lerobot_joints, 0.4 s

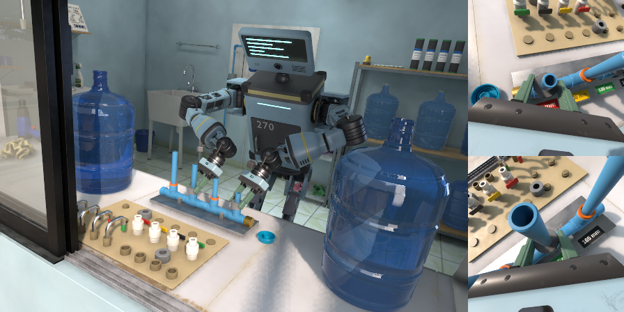R joints 108 16 -108 89 43 -82 112, 610 -104 94, 60 -29 -74, -44 -90 0, 45. L joints 115 31 -118 99 40 -40 74, 608 96 93, 60 -28 -75, -42 -91 1, 45. Torso joints 427. Base. Camera 1599 604 608, -84 -46 -29, -50 86 10
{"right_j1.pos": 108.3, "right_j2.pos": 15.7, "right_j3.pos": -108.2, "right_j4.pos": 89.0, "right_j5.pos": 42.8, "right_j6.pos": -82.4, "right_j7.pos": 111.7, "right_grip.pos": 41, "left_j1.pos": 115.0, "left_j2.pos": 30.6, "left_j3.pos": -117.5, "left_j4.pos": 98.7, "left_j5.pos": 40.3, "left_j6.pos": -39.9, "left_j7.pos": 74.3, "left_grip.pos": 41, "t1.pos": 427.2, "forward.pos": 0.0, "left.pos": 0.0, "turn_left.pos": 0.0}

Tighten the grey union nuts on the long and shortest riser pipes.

{"right_j1.pos": 110.0, "right_j2.pos": 20.4, "right_j3.pos": -110.5, "right_j4.pos": 94.5, "right_j5.pos": 39.4, "right_j6.pos": -73.7, "right_j7.pos": 104.8, "right_grip.pos": 50, "left_j1.pos": 112.2, "left_j2.pos": 28.6, "left_j3.pos": -113.5, "left_j4.pos": 99.7, "left_j5.pos": 36.9, "left_j6.pos": -52.4, "left_j7.pos": 85.4, "left_grip.pos": 50, "t1.pos": 426.6, "forward.pos": 0.1, "left.pos": 0.1, "turn_left.pos": 0.0}
